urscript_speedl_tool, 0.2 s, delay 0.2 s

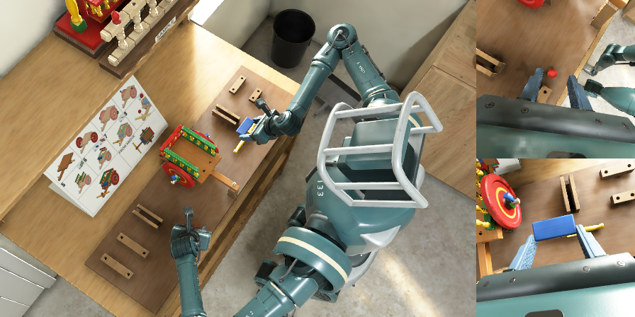R 136 1397 716, -48 82 32, 55 0 84, 67. L -32 1442 386, 11 86 50, 97 0 -22, 42. Base. Camera 1547, 6 92 40, 100 -7 0

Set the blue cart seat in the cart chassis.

speedl(in_tool([0.006, -0.231, -0.025, 0.00, 0.00, 0.00]), a=5) # right
rq_move(123) # right
speedl(in_tool([0.000, 0.000, 0.000, 0.00, 0.00, 0.00]), a=5) # left
rq_move(157) # left
set_base([0.000, 0.000, 0.00])
